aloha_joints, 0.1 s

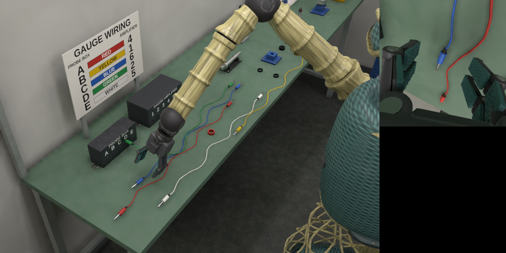R joints 133 2 30 100 -63 -24 4, 819 52 76, 39 14 -91, -86 42 -30, 75. Torso joints 589. Base. Camera 454 1111 1226, 15 -74 -65, -98 -19 0
[2.314, 0.041, 0.527, 1.739, -1.097, -0.413, 0.074, 0.67, 0.589, 0.000, 0.000, 0.000]

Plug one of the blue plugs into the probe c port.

[2.296, 0.056, 0.548, 1.721, -1.075, -0.450, 0.045, 0.67, 0.588, 0.000, 0.000, 0.000]
